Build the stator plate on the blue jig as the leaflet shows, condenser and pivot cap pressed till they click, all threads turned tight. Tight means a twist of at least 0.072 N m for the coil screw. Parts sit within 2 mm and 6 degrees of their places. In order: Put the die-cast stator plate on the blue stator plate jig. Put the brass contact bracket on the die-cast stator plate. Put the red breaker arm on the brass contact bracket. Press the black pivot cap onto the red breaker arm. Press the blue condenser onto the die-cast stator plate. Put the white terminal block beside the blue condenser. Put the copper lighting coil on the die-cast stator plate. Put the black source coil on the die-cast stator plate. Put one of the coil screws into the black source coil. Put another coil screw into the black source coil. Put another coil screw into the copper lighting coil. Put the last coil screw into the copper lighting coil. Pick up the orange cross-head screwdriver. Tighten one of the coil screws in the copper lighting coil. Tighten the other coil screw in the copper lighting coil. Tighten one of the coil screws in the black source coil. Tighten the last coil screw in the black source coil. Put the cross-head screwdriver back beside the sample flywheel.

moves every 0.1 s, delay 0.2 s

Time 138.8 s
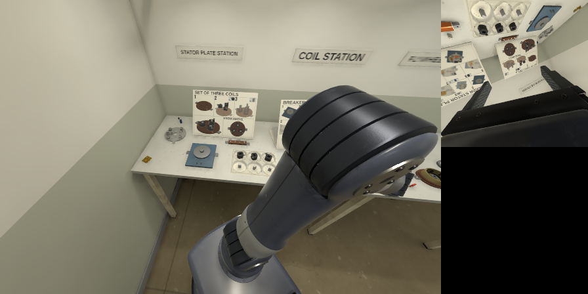C546 R574602344457543579410485459110e533529278 E470546

hold
R497502502499498499500
R494505506498496498500
R486510512497491496500
R478515518495486493500
R470521523494481490500
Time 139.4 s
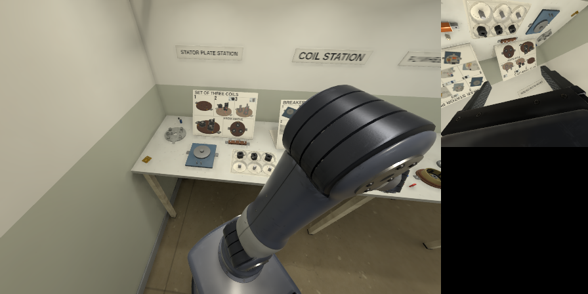C546 R571605347453546575413486453110e534530280 E470546

R464525526493477488500
R461526526494475487500
R460525524495475487500
R459524521496474486500
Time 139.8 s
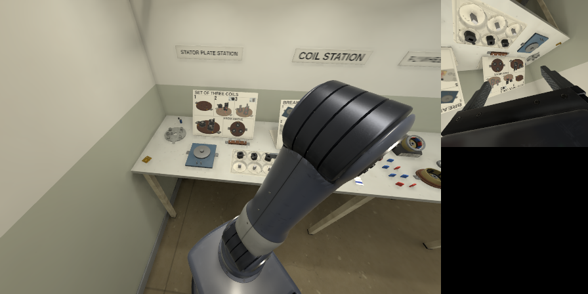C546 R557615357441562552430494428110e535531286 E470546

R459523519497474485500
R459522518499474485500
R458521517500473486500
R457520515501473486500
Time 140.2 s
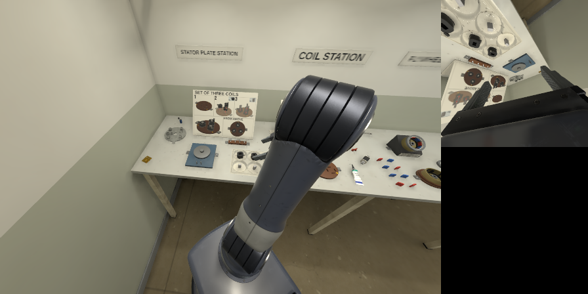C546 R539625366441577526463502407110e533532295 E470546

R455520515503472486500
R454518513504472487500
R453517512505472487500
R452516510506472487500
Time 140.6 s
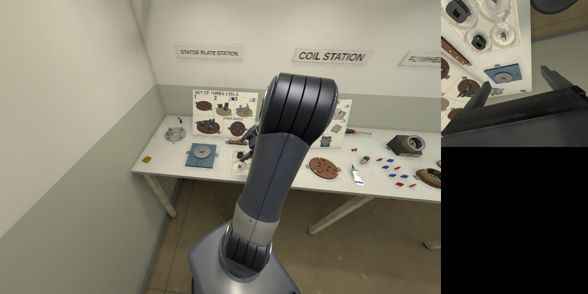C546 R520634373452588505506509401110e528534304 E470546

R450515509507471488500
R449513507508472489500
R446512505509471490500
R442511503509470490500
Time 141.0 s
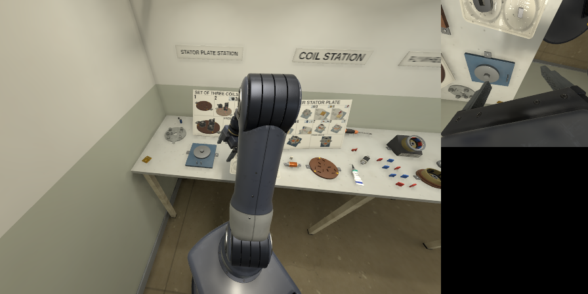C546 R498641377469595497548513413110e518536310 E470546

R440510500510470491500
R437509496511469492500
R436508492511469493500
R435507488511469494500
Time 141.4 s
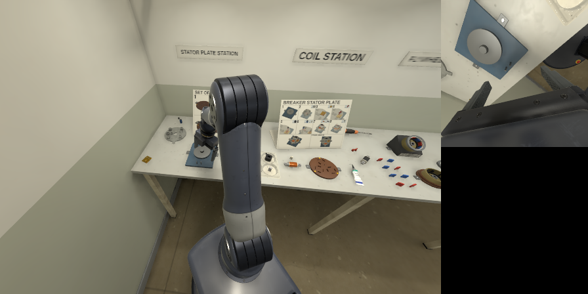C546 R472645377484599501584514447110e504538312 E470546

R433506484512469495500
R429505477512468496500
R428504471512467497500
R429503465512468498500
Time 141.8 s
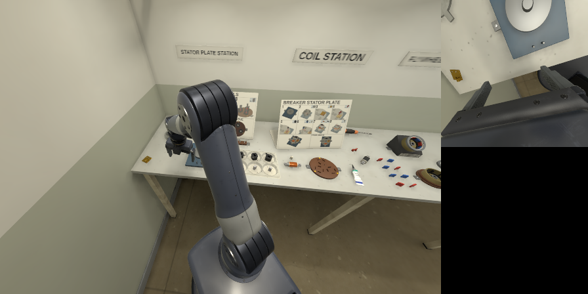C546 R442648370490599513599510493110e490541310 E470546

R428502459513468499500
R432501455512469500500
R442501454510472500500
R456500462507478501500
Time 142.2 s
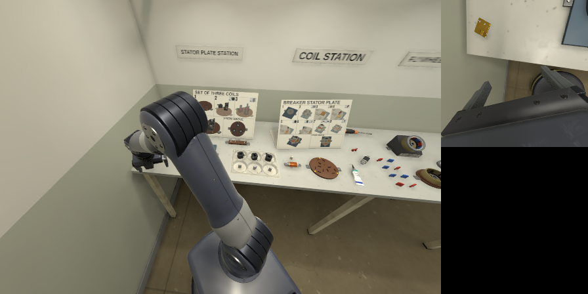C546 R411649353485596525591504541110e477543302 E470546

R472500474505486501500
R487499487502493501500
R497499495
hold
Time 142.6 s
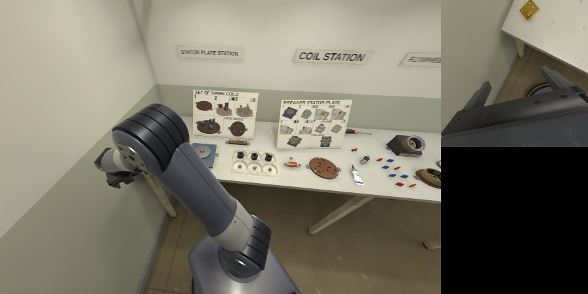C546 R397650341478593528579500562110e471545296 E470546

hold
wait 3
R502498501
hold
R502499500
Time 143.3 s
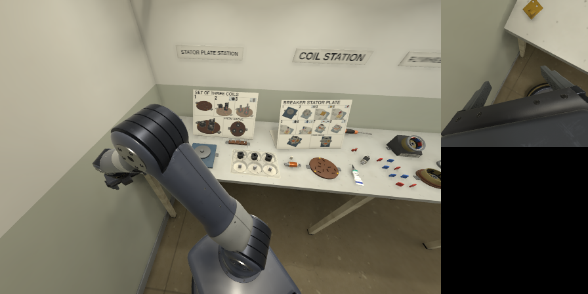C546 R397650341478593528579500562110e471545296 E470546

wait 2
B501501496
B504504487
B509509474
B514513461
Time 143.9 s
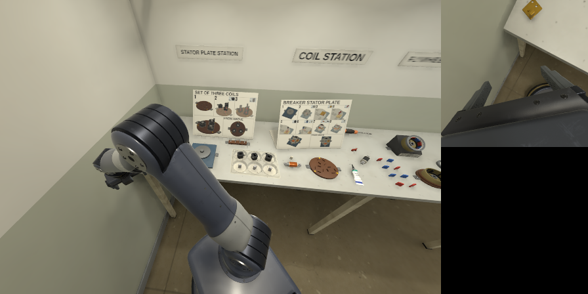C546 R397649341478593528579500562110e471545297 E470546

B518516450
B521518441
B524520433
B526522427
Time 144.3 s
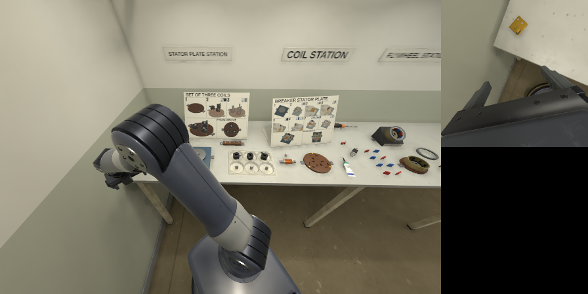C546 R397649341478593528579500562110e471545298 E470546

B528524424
B528524424
B526523426
B524521431
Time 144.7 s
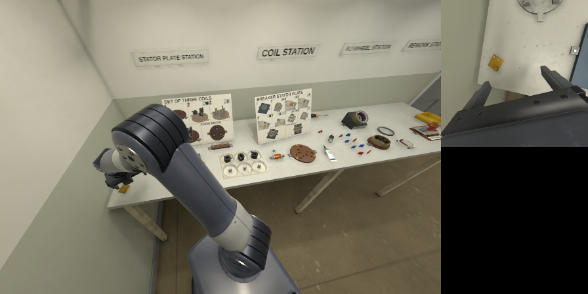C546 R397650341478593528579500562110e472545296 E470546

R502498500501500500500 B522519437
R501499500 B519516447
B515513457
B511510468
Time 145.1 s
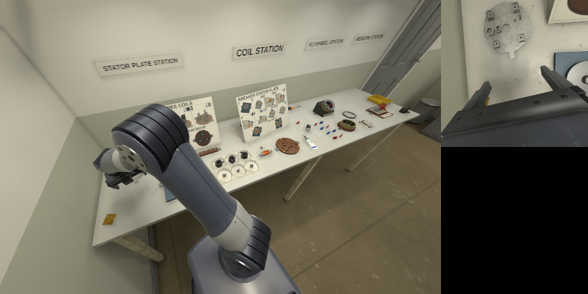C546 R397650341478593528579500562110e472544297 E470546

B506506482
hold
hold
hold
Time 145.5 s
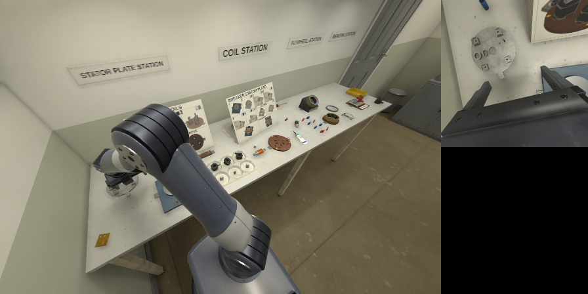C546 R397650341478593528579500562110e472544296 E470546

hold
E501500
E514503
E542508
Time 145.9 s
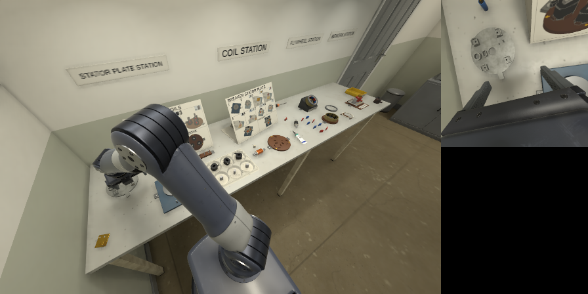C546 R397649341478593529579500562110e472545296 E470546

E575515
E600520
E609522
E598519
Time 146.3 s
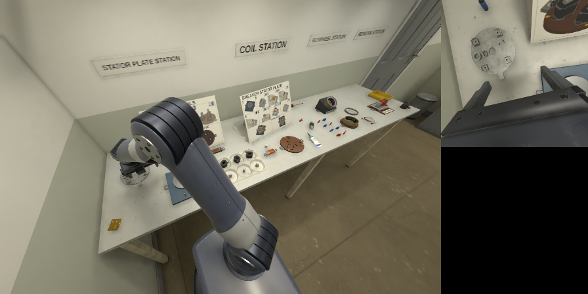C548 R421649359484593532589500545110e485544301 E482548

E568513
hold
hold
hold
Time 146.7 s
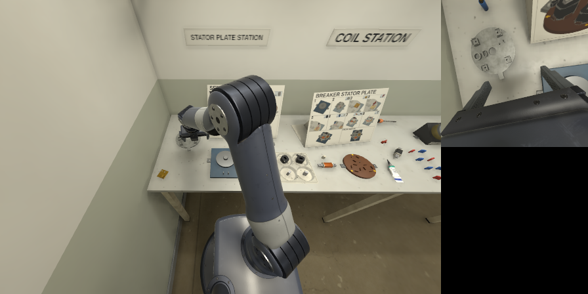C553 R476647381497593536600500508110e513542302 E504552

hold
hold
hold
R495499503
R487499509500499500500
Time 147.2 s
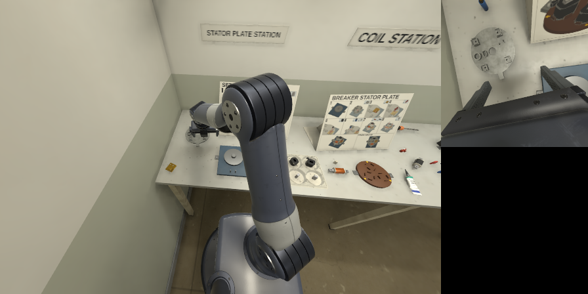C553 R480647381499593536600500505110e515542302 E506553

R477502516
R469504522501499500500
R469508521501499500500
R474510517
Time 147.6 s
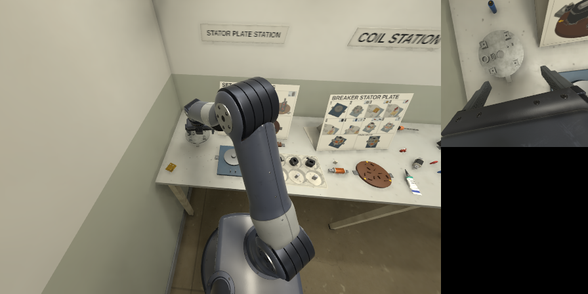C553 R471648388498593536600499506110e510548307 E506553

R485508511
R494505504
R499502500
hold
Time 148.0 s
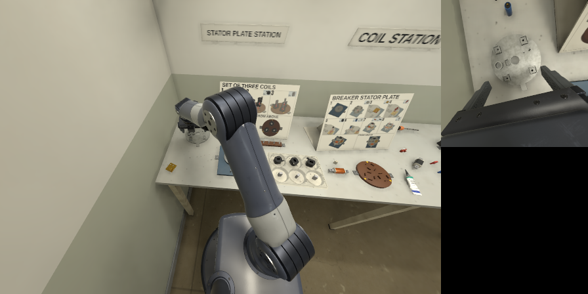C553 R463652393498593536600499507110e505554311 E506553

hold
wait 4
R501500502500499500500
R501502506
R501504513
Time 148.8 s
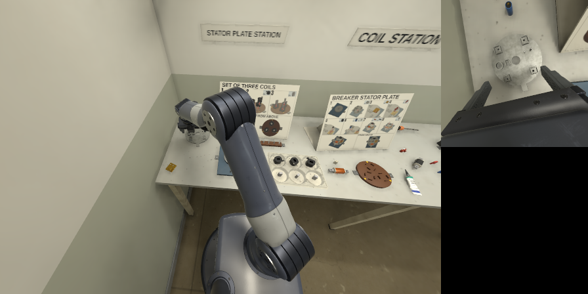C553 R463652393498593537600499507110e504555312 E506553

R501505519500499501500
R501507525
R502507528
R501508528501499500500
